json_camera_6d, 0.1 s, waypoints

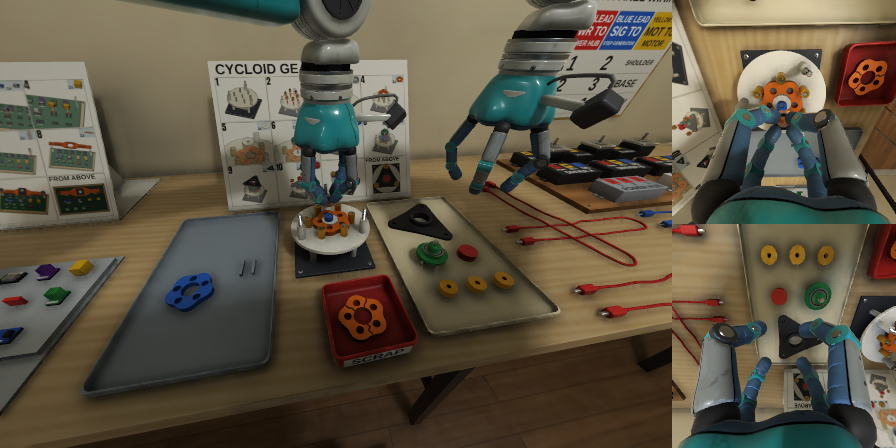R 210 -68 326, 0 79 62, -82 -36 45, 50, tips 0 -34 123, 31 0 123, 0 30 123, -31 0 123. L -12 -45 338, -1 79 61, 80 37 -47, 11, tips 0 11 121, 14 0 121, 0 -14 122, -13 0 122. Base. Head -10 38. Camera 285, 0 -79 -62
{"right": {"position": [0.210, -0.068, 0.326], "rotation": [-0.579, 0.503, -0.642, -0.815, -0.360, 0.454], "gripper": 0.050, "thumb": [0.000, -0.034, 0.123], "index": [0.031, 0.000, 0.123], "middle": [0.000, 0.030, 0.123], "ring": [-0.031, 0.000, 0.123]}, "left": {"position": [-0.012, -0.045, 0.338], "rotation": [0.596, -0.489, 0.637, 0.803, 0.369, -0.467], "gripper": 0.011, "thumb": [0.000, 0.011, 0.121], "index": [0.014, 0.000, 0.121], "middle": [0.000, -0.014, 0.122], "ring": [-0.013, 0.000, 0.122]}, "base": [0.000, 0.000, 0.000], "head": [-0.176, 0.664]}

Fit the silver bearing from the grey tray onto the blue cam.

{"right": {"position": [0.210, -0.067, 0.326], "rotation": [-0.579, 0.503, -0.642, -0.815, -0.360, 0.454], "gripper": 0.048, "thumb": [0.000, -0.032, 0.122], "index": [0.029, 0.000, 0.122], "middle": [0.000, 0.028, 0.122], "ring": [-0.029, 0.000, 0.122]}, "left": {"position": [-0.012, -0.044, 0.340], "rotation": [0.597, -0.493, 0.633, 0.803, 0.372, -0.467], "gripper": 0.000, "thumb": [0.000, 0.005, 0.118], "index": [0.002, 0.000, 0.115], "middle": [0.000, 0.001, 0.114], "ring": [-0.001, 0.000, 0.115]}, "base": [0.000, 0.000, 0.000], "head": [-0.176, 0.664]}
